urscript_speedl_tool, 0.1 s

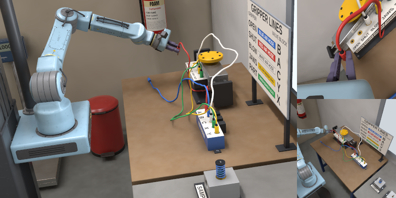R 51 699 1957, 88 47 -9, -33 47 -82, 13. Camera 870, -5 43 90, 99 11 0

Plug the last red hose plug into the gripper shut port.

speedl(in_tool([0.044, 0.026, 0.021, 0.24, 0.17, -0.63]), a=5)
rq_move(255)
